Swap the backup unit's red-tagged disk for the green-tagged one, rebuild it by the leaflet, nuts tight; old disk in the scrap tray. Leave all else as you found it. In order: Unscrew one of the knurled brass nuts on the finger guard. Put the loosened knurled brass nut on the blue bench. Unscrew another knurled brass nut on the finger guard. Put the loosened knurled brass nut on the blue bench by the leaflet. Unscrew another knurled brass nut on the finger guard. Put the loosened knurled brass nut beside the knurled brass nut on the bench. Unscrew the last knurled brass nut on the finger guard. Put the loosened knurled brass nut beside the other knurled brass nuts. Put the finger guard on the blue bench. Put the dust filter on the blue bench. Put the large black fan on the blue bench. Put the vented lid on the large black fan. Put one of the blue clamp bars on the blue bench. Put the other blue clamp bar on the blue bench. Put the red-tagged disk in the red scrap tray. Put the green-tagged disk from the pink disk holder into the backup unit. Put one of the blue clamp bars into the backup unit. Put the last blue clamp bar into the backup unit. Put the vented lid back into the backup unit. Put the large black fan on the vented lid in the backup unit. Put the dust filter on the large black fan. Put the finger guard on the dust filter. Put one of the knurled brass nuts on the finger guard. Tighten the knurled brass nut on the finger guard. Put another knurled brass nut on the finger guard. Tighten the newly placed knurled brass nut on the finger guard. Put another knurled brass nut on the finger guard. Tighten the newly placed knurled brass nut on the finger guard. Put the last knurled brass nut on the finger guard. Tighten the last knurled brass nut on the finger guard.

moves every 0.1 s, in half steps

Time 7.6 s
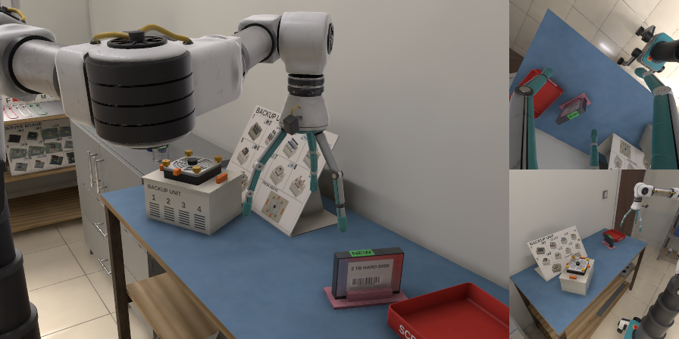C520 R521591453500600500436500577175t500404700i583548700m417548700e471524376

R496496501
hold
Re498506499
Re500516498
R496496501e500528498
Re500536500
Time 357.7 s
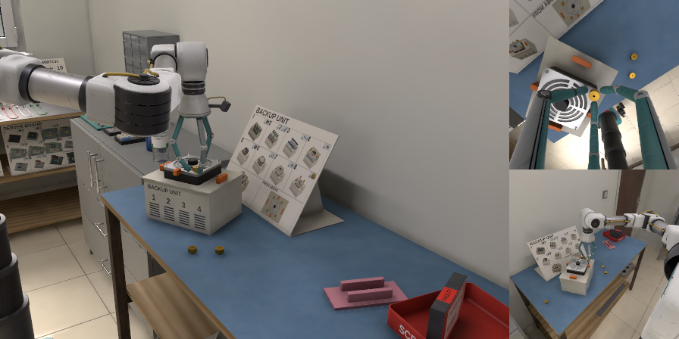C520 R462615568500600500454500411028t500479700i518510699m482510700e448551478

R498498500500390500500
R498496500500438500500
hold
hold
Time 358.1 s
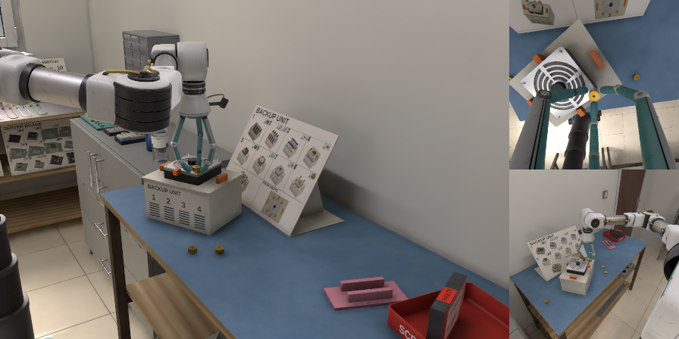C520 R462615568499600500490500401028t500479700i518510699m482510700e449550478

R496498501
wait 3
R496498501
hold
hold
Rt500505500i496498500m504498500
hold
R496498501500502500500t500505500i496498500m504498500
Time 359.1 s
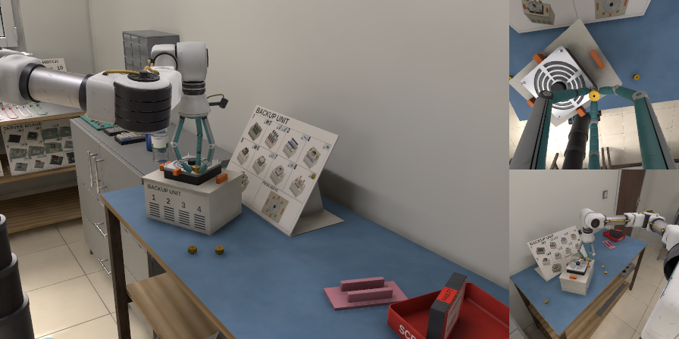C520 R462615568499600500490500401021t500483700i515509699m485509700e449550478

R496498501500510500500t500503499m503498499
R496498501500552500500t500508497i491495497m509495497
R498498499500598500500t500513495i484491493m516491493
R498498499500636500500t500514495i482490492m517490493
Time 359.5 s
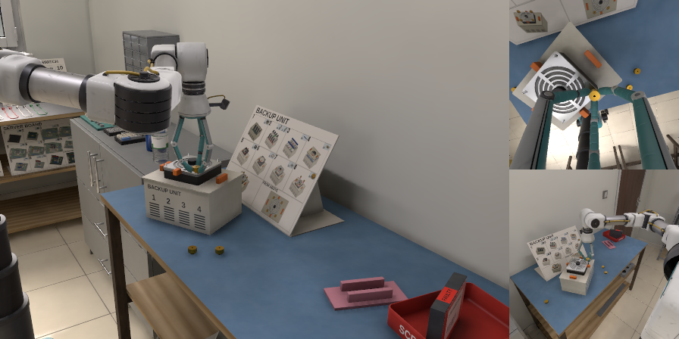C520 R462615569499600500476500403017t500486699i514508699m488507699e448550478

R498496499500652500500
R498496499500658500500t500514495e499502494
R498496499500660500500
R496496499498660500500
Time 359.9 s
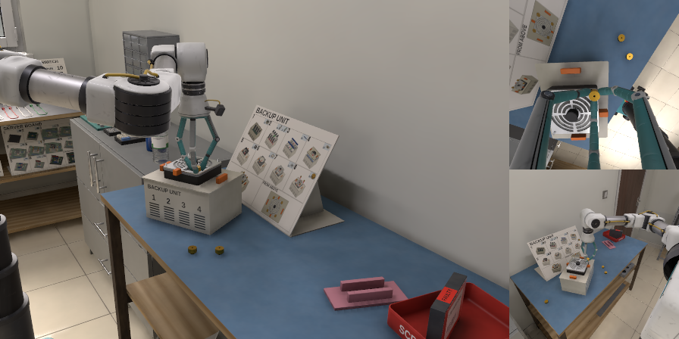C520 R462615569500600501412500453015t500486699i513507698m488507698e448551478

R496496499498660500500
R496496499498660500500
R495496497500660500500
R495496497500660500500e498506499
